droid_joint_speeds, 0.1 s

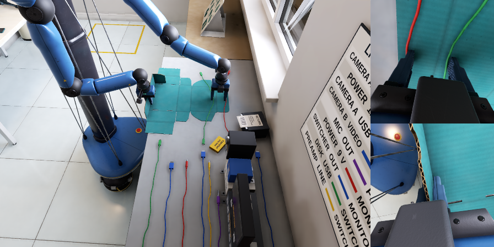R joints -44 -6 103 10 -88 -71, 306 55 758, -2 23 -97, 90 42 8, 7. L joints 7 39 39 0 -78 -71, 636 280 755, 0 0 -100, -90 -43 0, 64. Torso joints 676. Base. Camera 955 -733 1720, -31 58 -75, 88 48 1

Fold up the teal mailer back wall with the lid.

[-0.20, -0.40, 0.36, -0.02, 0.07, 0.19, 1.00, 0.00, 0.02, -0.04, 0.00, 0.02, 0.00, 0.31, 0.000, 0.000, 0.000, 0.00]
